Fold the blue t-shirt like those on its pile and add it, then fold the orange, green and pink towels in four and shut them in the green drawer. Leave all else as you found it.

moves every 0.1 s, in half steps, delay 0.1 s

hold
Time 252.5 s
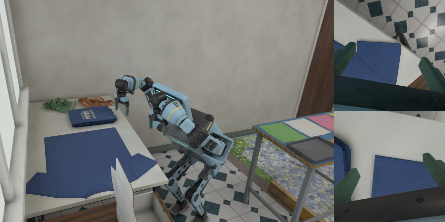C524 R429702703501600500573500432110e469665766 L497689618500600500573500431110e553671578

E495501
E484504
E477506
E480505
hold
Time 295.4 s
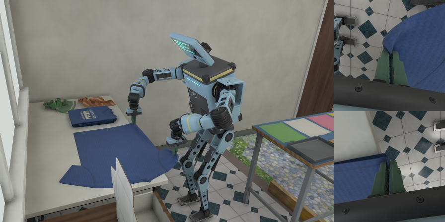C524 R451731718500600500591500541004e472654790 L526730616500600500409500458004e582642574

R513500506 L513500506
hold
L500500500
hold
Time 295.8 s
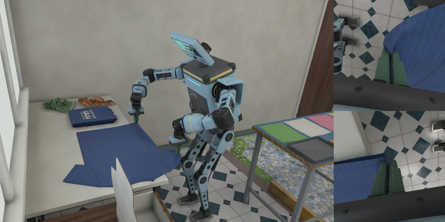C524 R455731719500600500591500541004e473654792 L530730618500600500409500458004e583642574

R500500500
hold
L500496500
R498496499 L496484498
R495490497 L493470497
R493484497 L487454494
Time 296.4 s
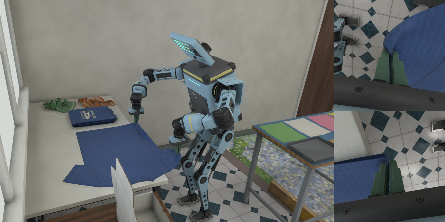C524 R454731719500600500591500541004e473654792 L529729618501600500409500458004e584641573

R491482496 L480444491e504468497
R489480495 L475442488500502500500e498468499
R487480494 L473444487e498472499
R486482496 L471446486e498476499
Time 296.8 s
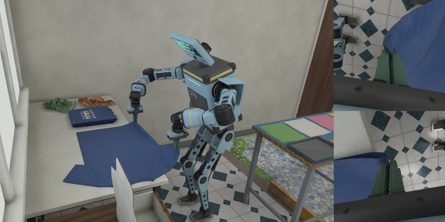C524 R452727718500600500591500541004e472652791 L525718616500600500409500459004e584636573

R485480495 L466446484e492476503
R486484493 L462452482500500500500e487478505
R484486492 L460454481e484480506
R484486492 L458458482e481482507
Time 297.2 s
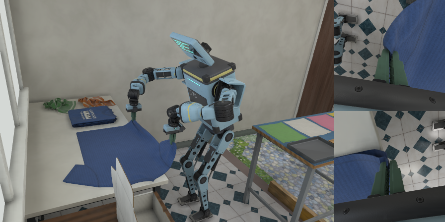C524 R449723717500600500591500541004e471651790 L519706612500600500409500459004e582631574

R484484492 L455462479e476484509
R482488491 L449468476e473488509
R480492491 L448474475e467488513
R478490490 L443476475
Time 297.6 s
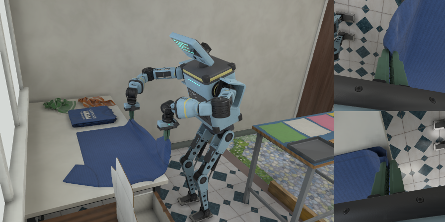C524 R446720715500600500591500541004e471650787 L509698608500600500409500459004e577628575

R480494491 L443482475
R479496492 L444488473
R477496491 L446490474
R482498491 L457494479
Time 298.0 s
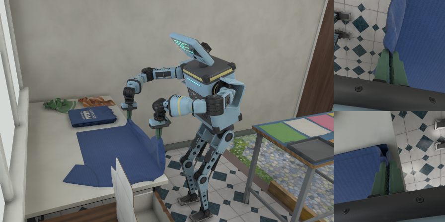C524 R441719713500600500591500541004e470649784 L497694603500600500409500459004e569626579

R489498495 L471498486
L486498493
hold
R500500500
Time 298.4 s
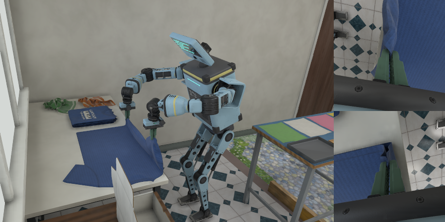C524 R439718712500600500591500541004e469649782 L490693599500600500409500459004e564627581

hold
hold
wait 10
L502500501
R504500502 L504500502 B502500500
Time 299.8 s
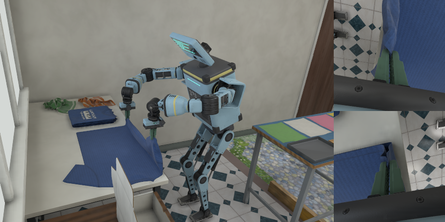C524 R439718712500600500591500541004e469649782 L490693600500600500409500459004e564627581

R505500503 L505500503 B503500500
R507502503 L507500503 B504500500
R509502504 L509502504 B506500500
R513500506 L514500504 B507500499
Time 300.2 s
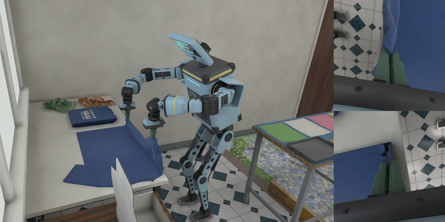C524 R439718712500600500591500541004e469649782 L490693600500600500409500459004e564627580

R513500506501498498500 L514500507 B508500499
R516500508 L516500508 B509500499
R519500507 L518500509e514494493 B510500500
R521500508e502494514 L521500508e516492494 B511501500
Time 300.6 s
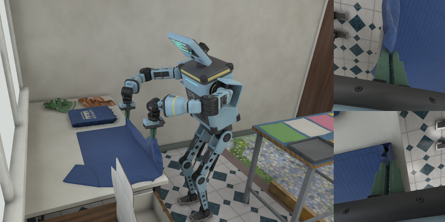C524 R439718712500600500591500542004e466649783 L490693600500600500409500459004e563627578

R522500510 L524500509e517494492 B512501499
R522498510 L524498509 B513500499
R525502512 L525502512 B514500499
R525500512 L526498515500498500500 B515500499
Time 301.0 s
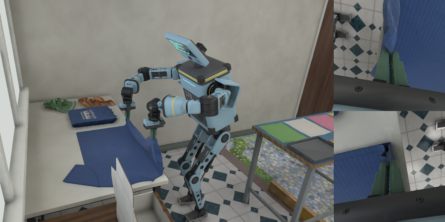C524 R439718712500600500591500542004e462649785 L490693599500600500409500459004e562626574

R528502511 L529500514 B515500499
R528500511 L530500512 B516500499
R530500512 L530498512 B516500499
R529500514 L531500514 B517500499
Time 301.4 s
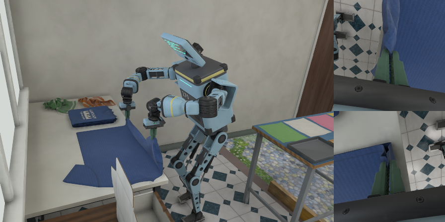C524 R439718712500600500591500541004e458649786 L490693600500600500409500459004e560626569

R529502514 L531500514 B517501499
R530500512 L531498514 B517501499
R532500513502498501500e506492516 L532500513e520494494 B517500499
R531500514 L534500513 B517500499
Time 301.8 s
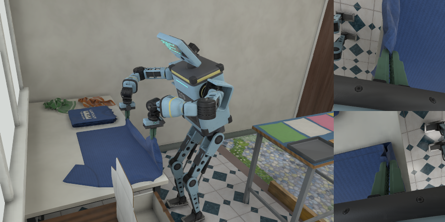C524 R439718712501600500591499541004e453649787 L490693600500600500409500459004e558626564

R529500513500500500500 L531500514 B517500499
R531502514 L531502514 B517500499
R530500512 L532500512 B516500499
R528500511 L530498512 B515501499
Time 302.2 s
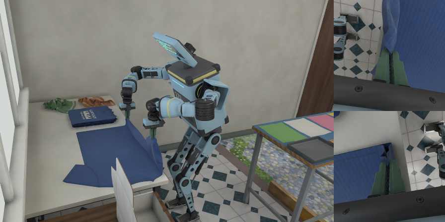C524 R439718712500600500591500541004e448648788 L490693600500600500409500459004e555625560

R527500513 L529498513 B515501499
R525500512 L527500512 B515500499
R524500509 L525500512 B514500500
R524500511 L524500511 B513500500
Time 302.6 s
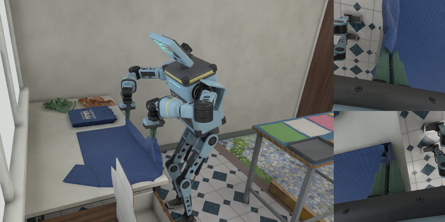C524 R439718712500600500591500541004e444648788 L490693600500600500409500460004e553626556

R522500510500498500500 L524500509500498500500 B512500499
R521500507 L523500508 B511500499
R519500506 L520500509e509494500 B511500499
R516500507 L516500507 B510500500
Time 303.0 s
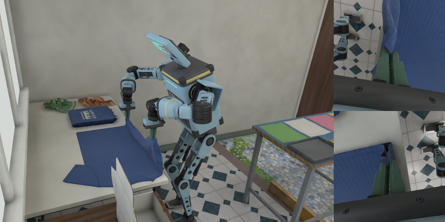C524 R439718712500600500591500542004e440649788 L490693600500600500409500459004e551626553

R515500507 L515498507 B508500500
R513500506 L513500506 B506500500
R511500505 L511500505 B505500499
R507500503 L509500504 B504501499
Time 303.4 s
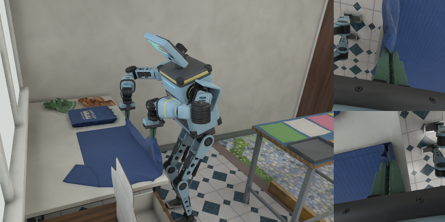C524 R439718712500600500591500542004e438649789 L490693600500600500409500459004e549626552

R504500502 L505500502 B503501500
B502500500
R502500501 L502500501
hold
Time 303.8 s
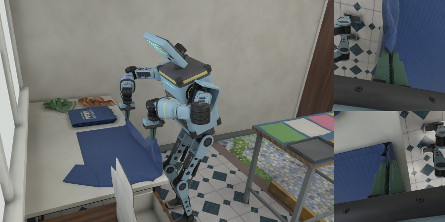C524 R438718712500600500591500541004e437649788 L489693599500600500409500459004e549626551

hold
hold
hold
hold
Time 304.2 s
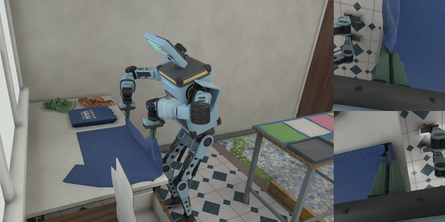C524 R439718712500600500591500541004e437649789 L490693600500600500409500459004e549626551

hold
R496500498501500498500 L489502495502500496500
R492500494502500495500 L477504487502500495500
R483500490505500489500 L463510481504500491500
R479502488506500487500 L452514476506500487500
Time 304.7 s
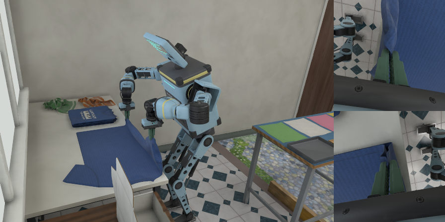C524 R438718712502600501591498541004e437649788 L487693599502600501409502459004e547626551

R479502488507500485500 L448516474507500485500
R481502489507500485500 L450518475507500485500
R481502489507500485500 L452520476507500485500
R481504489507500485500 L452524476507500485500
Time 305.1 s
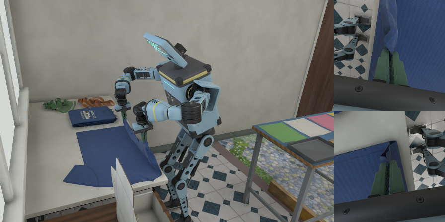C524 R433719709512599506590486541004e434650782 L477697593512599506410514459004e537627553

R481506489507500485500 L451528478507500485500e442510522
R482508492507500484500 L454530479506500483500
R484510493507500484500 L456534480506500483500
R485512493507500484500 L460538482507500485500
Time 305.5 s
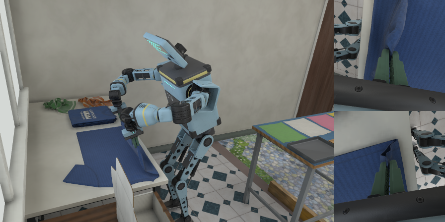C524 R429720707524597511588474540004e431651776 L466702589524596511412527460004e524630558

R485512493507500484500 L464542482507500484500
R487512494507500484500 L466546483507500484500
R489516495507500484500 L469550486507500484500
R488516497507500484500 L473552488507500485500
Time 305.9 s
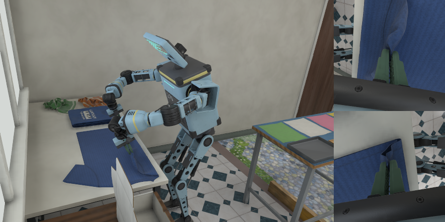C524 R426722706535592516584461538004e430653769 L458711585536592516416540462004e512638565

R490516498507500485500 L477554487505500485500
R493516497507500485500 L481554489505500485500
R496514498506500487500 L488546492506498487500
R498510499504500491500 L494534495504498491500
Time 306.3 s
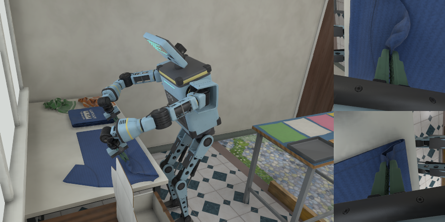C524 R424726705546586521578449536004e429656761 L453722583546586521421551465004e500649577

L497516497
R501502498
hold
L500502500
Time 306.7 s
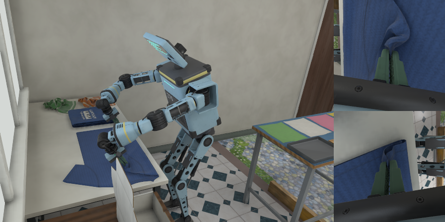C524 R424727705549584523576445535004e429658759 L452726582549584523424555465004e496654583

hold
L500500500
hold
hold
hold
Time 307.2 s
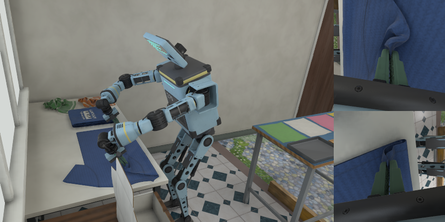C524 R424727705549584523576446535004e429658759 L452727582549584523424554465004e496654583

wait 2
R500500500500500500504 L500500500500500500504
hold
R500500500500500500511 L500500500500500500511
hold
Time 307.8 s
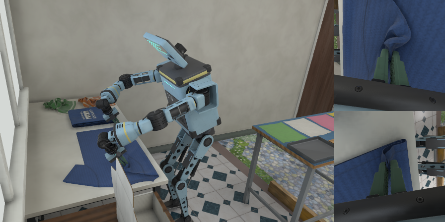C524 R424727705549584523576446535014e429658759 L452727582549584523424554465013e496654583

R500498500500500500511 L500498500500500500512
R500496500 L500496500
R498494499499500502511 L498494499499500502510
R495494498498500505500e497486507 L495494498497502507500
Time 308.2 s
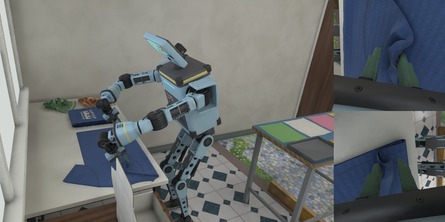C524 R424727705549584523576446535036e429658759 L452726582549584523424554465036e496654583

R487490494494500513508 L489490495494502513509e513474477
R473482488491500520500 L476482489492500518500e513466477
R458476481489500524505 L464476484489500524504
R452476480488500526500 L462476483488500527500
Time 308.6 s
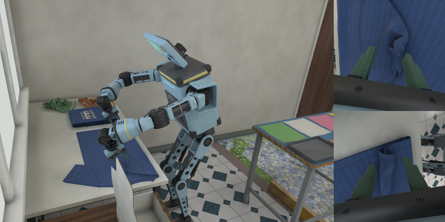C524 R419724703540590518582456537053e428654761 L448723580540590518418544463052e498649579

R453472479488500527500 L461472485487500529503
R454470479488500527500 L465470484488500527500
R454468481488500526504 L469470486489500524500
R452468480489500524500 L467466485490500522500
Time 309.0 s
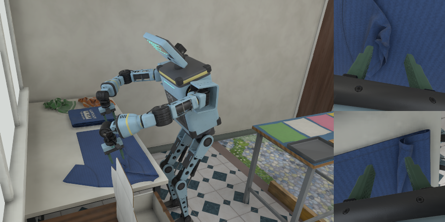C524 R409718698521597510588477540057e428650763 L440717577521597509411523460055e502643573

R453468479490500522500 L469468486490500522504
R454468479492500518500 L469466486491500520500e511470490
R457466478493500516503 L473468488492500518500
R465472484493500515500 L478474490493500515500
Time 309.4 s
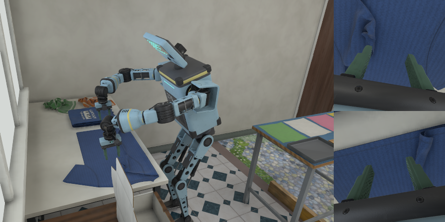C524 R399711694506600503591493542060e427646763 L434710574506600502409506459059e505637570

R476484489495500511500 L485484493496500509500
R487492494 L491492496
hold
L500500500
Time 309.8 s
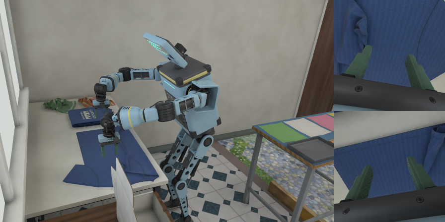C524 R395708691500600500591500542060e427645762 L431707572500600499409500459059e506634569

hold
R503500503500500500495 L504500502500500500496
R514506508 L512506503
R528514515500500500489e505498524 L523512508500500500488
R546522525 L537520515
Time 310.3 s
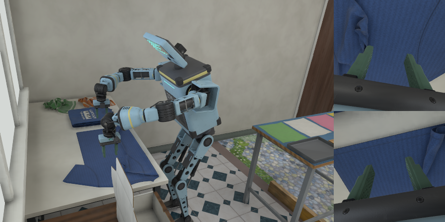C524 R396708692500600500591500542055e427645763 L432707573500600499409500459055e507634569

R558526533500502500489 L546524519500500500489
R561532534 L549526522
R561532534500500500486 L549528522502500501485e534498478
R561532534 L550530520
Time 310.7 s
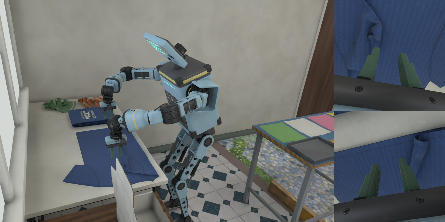C524 R407713698500600500591500541033e430646772 L441712576500600499409500459033e514635564

R560532532501500498481 L550530520500500500481
R557534530 L548532520
R552538526 L544536520
R550544525 L546542521
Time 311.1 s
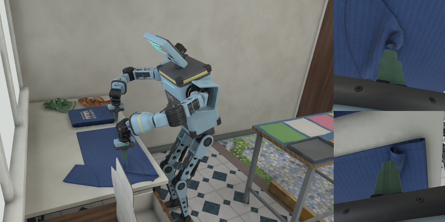C524 R420720705500600500591500541000e433649780 L452719581500600499409500459000e520635560

R547548521e510514518 L544548520
R535542516 L533542515e509512495
R520532509 L520534509
R509516504 L506516505
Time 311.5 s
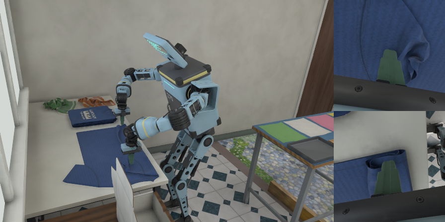C524 R430730710500600500591500541000e435653784 L460729585500600499409500459000e524639558

hold
R500500500
hold
R498500499 L498500499
R491500496 L489500495
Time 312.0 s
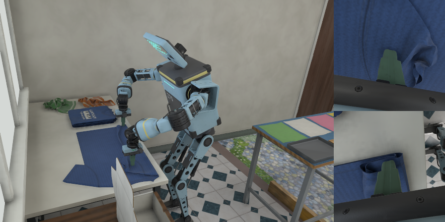C524 R431732711500600500591500541000e436653785 L461731585500600499409500459000e524640558

R482500492 L480500491
R473502488 L467502485
R465502484 L460502482
R464502484 L456502480
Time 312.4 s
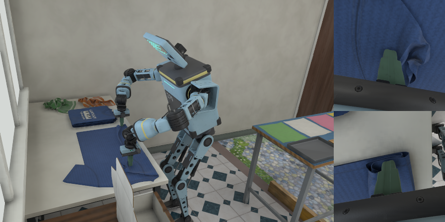C524 R428732709500600500591500541000e435654783 L457731583500600499409500459000e521641559

R464500484 L454502481
R464500484 L455502482
R462500483 L455502482e469506521
R462500483 L456500480e465506524
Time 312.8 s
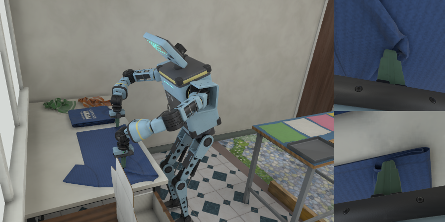C524 R420732705501600500591499541000e433654778 L448731579500600500409500459000e515643563

R460500482 L454500479
R458500481 L456502480
R458502481500500500510 L458504481500500500510
R458498481499500502507 L460500482500500500507
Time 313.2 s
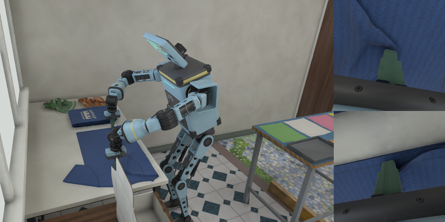C524 R411732701501600500591499541000e431655773 L438731575500600500409500459000e508645568

R456494480499500502509 L464494484500500500509
R460486482 L471488487
R464478484500500500512e490486474 L474480488499500502509
R467468485 L478472490
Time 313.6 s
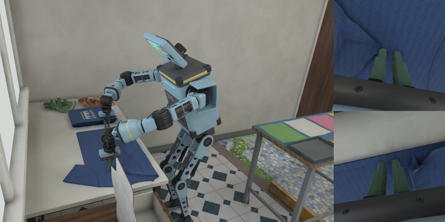C524 R402731697500600500591500541012e430655767 L430730572500600500409501459012e502648574

R473462488500500500507 L482466492498500499507
R478458490 L487462494
R484460493500500500503 L491462496500500500503
R487466494 L495466498
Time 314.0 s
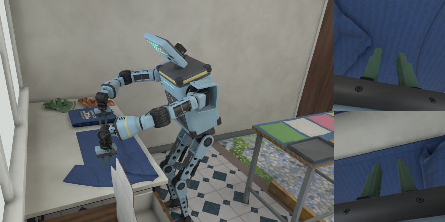C524 R396723695500600500591500541027e428651763 L426723570500600499409500459027e500646576

R493476497 L498476499e499480497
R496488498 L500488500
hold
R500500500
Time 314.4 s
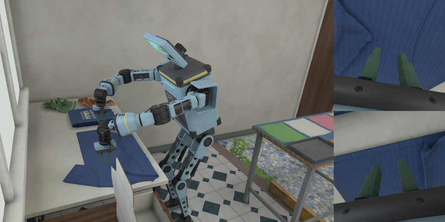C524 R394718694500600500591500541030e427649762 L426718570500600500409500459030e500642576

hold
B501500500
B509500500
B522499500
L495504498 B537499501
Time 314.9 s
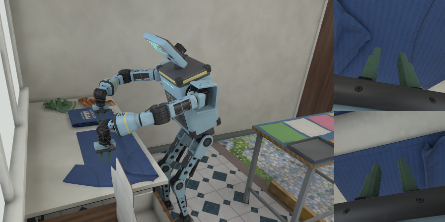C524 R393717693500600500591500541030e426649762 L424717569500600499409499459030e499642575

B549499501
B557499501
B560499501
B559499502
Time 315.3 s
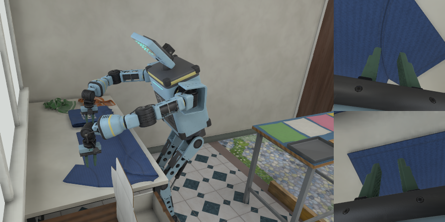C524 R372718684500600500591500541030e408649754 L404718560500600500409500459030e481642568

B553499501
B544499501
B531499501
B517500501
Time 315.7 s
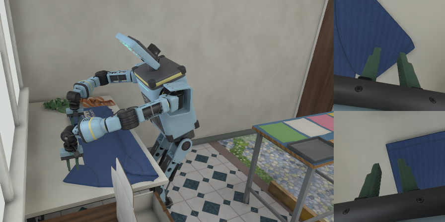C524 R351718674501600500591500542030e387649744 L384718551501600500409500458030e460642558

hold
hold
hold
hold
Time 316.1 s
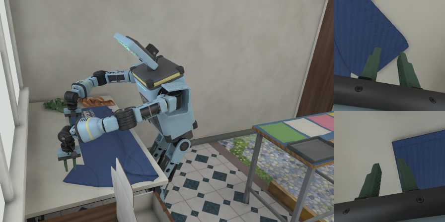C524 R350718673500600500591500542030e383649742 L383718550500600500409500458030e457642556

hold
hold
hold
hold
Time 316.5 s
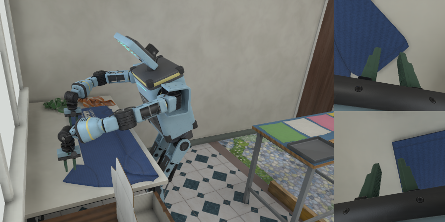C524 R350718673500600500591500542030e383649742 L383718550500600500409500458030e457642556

hold
hold
R505506503500500500503 L498506499500500500503
R511512505500500500508 L496512500500500500508
